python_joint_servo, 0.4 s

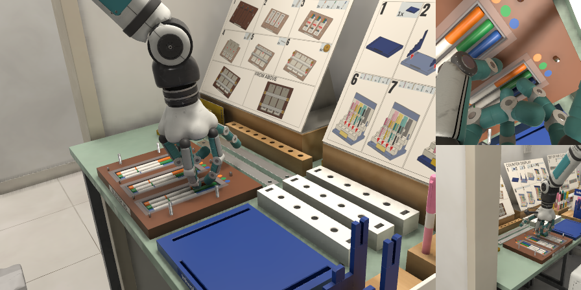R joints 23 23 116 3 36 66, 511 -184 36, 8 0 -100, -2 -100 0, 27, tips 0 -25 147, 110 -36 130, 11 15 148, -13 15 147, 20 7 93. Torso joints 571. Base. Camera 205 -822 392, 45 81 -39, 85 -52 -9
arm.servo_j([0.404, 0.400, 2.032, 0.052, 0.629, 1.145])
arm.gripper.move(0.027)
arm.move_thumb(0.000, -0.025, 0.147)
arm.move_index(0.110, -0.036, 0.130)
arm.move_middle(0.011, 0.015, 0.148)
arm.move_ring(-0.013, 0.015, 0.147)
arm.move_little(0.020, 0.007, 0.093)
torso.move(0.571)
base.move(0.000, 0.000, 0.000)

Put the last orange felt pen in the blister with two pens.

arm.servo_j([0.405, 0.401, 2.032, 0.053, 0.628, 1.144])
arm.gripper.move(0.025)
arm.move_index(0.111, -0.036, 0.129)
arm.move_middle(0.011, 0.016, 0.148)
arm.move_ring(-0.005, 0.015, 0.148)
arm.move_little(0.020, 0.007, 0.094)
